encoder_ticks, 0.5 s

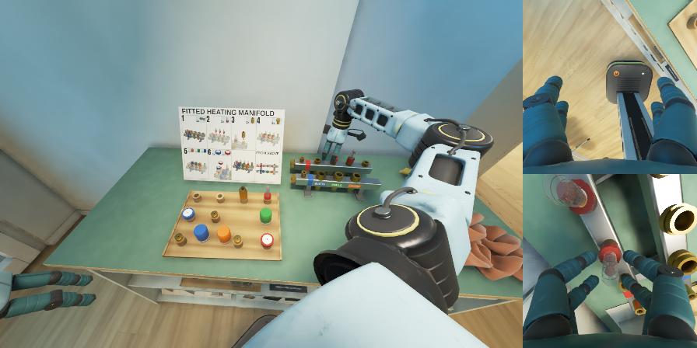R joints 52 94 -56 73 -86 87 50, 356 -646 109, -1 1 -100, -32 95 1, 31, tips 19 -23 131, 19 24 131, -19 23 131, -19 -23 131. L joints 81 54 -61 126 -82 111 -18, 368 183 208, 0 0 -100, 0 -100 0, 112, tips 19 66 131, 19 -66 131, -19 -66 131, -19 66 131. Torso joints 606. Base. Head -41 44. Camera 115 -56 550, 54 -48 -69, -66 -75 0
2638,3122,1412,2876,1068,3042,2621,31,19,-23,131,19,24,131,-19,23,131,-19,-23,131,2965,2665,1355,3478,1118,3306,1838,112,19,66,131,19,-66,131,-19,-66,131,-19,66,131,606,0,0,2048,1578,2545

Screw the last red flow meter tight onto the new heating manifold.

2690,3132,1503,2954,1041,3177,2655,19,19,-16,130,19,14,129,-19,14,129,-19,-14,129,2965,2665,1355,3478,1118,3306,1838,112,19,66,131,19,-66,131,-19,-66,131,-19,66,131,606,0,0,2048,1579,2545
